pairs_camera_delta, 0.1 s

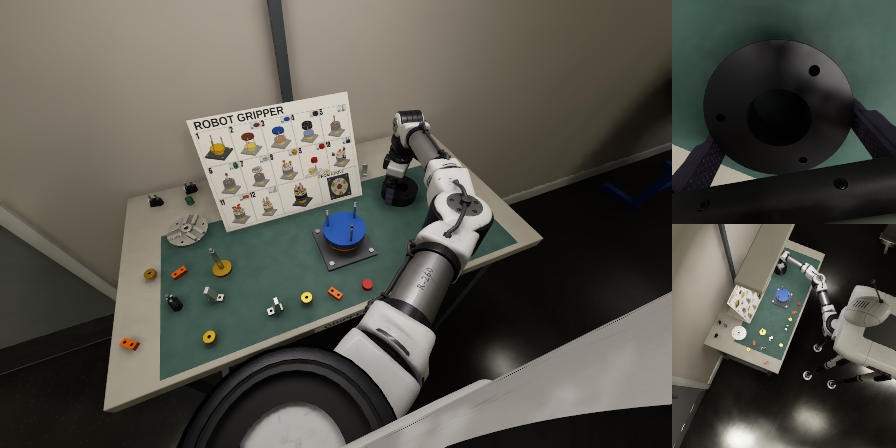R 184 -111 871, 0 64 77, -42 70 -58, 109. Base. Head -21 51. Camera 1474, 0 -63 -78

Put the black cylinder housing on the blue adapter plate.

position x=+0 y=-8 z=-10 rotation rx=+0.1 ry=+0.1 rz=+0.0 grip=-39 | base forward=+0 left=+0 turn_left=+0.0
